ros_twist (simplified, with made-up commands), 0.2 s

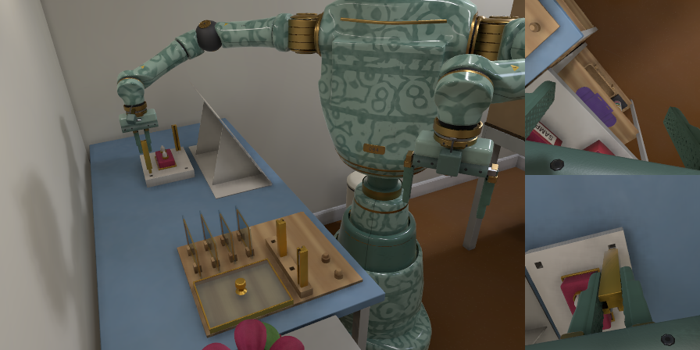R 315 -700 132, 1 1 -100, 74 -67 0, 17. L 499 209 275, 0 0 -100, 0 100 0, 110. Base. Camera 1160 239 685, -75 -44 -49, -48 88 -6

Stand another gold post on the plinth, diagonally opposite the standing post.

right_twist: {linear: {x: 0.005, y: 0.008, z: -0.008}, angular: {x: -0.01, y: 0.04, z: 0.00}}
right_gripper: {position: 0.000}
left_twist: {linear: {x: 0.000, y: 0.000, z: 0.000}, angular: {x: 0.00, y: 0.00, z: 0.00}}
left_gripper: {position: 0.110}
cmd_vel: {linear: {x: 0.000, y: 0.000}, angular: {z: 0.00}}
